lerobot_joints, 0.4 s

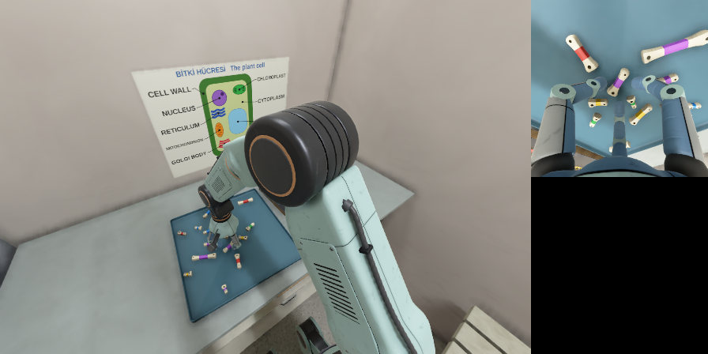R joints -11 21 108 -3 40 -4, 437 85 36, 0 0 -100, 96 29 0, 42, tips 0 -29 147, 25 14 147, -25 14 146. Torso joints 165. Base. Camera 53 165 646, 65 -41 -64, -53 -85 0
{"j1.pos": -10.7, "j2.pos": 21.1, "j3.pos": 108.1, "j4.pos": -3.4, "j5.pos": 39.7, "j6.pos": -4.1, "grip.pos": 29, "thumb_x.pos": 0.0, "thumb_y.pos": -29.3, "thumb_z.pos": 146.5, "index_x.pos": 24.8, "index_y.pos": 13.9, "index_z.pos": 146.6, "middle_x.pos": -24.7, "middle_y.pos": 14.3, "middle_z.pos": 146.3, "t1.pos": 165.3, "forward.pos": 0.0, "left.pos": 0.0, "turn_left.pos": 0.0}

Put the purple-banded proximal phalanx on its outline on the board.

{"j1.pos": -10.7, "j2.pos": 22.8, "j3.pos": 108.3, "j4.pos": -3.5, "j5.pos": 37.8, "j6.pos": -4.3, "grip.pos": 31, "thumb_x.pos": 0.0, "thumb_y.pos": -30.4, "thumb_z.pos": 146.5, "index_x.pos": 26.3, "index_y.pos": 14.6, "index_z.pos": 146.5, "middle_x.pos": -26.1, "middle_y.pos": 15.3, "middle_z.pos": 146.3, "t1.pos": 165.3, "forward.pos": 0.0, "left.pos": 0.0, "turn_left.pos": 0.0}
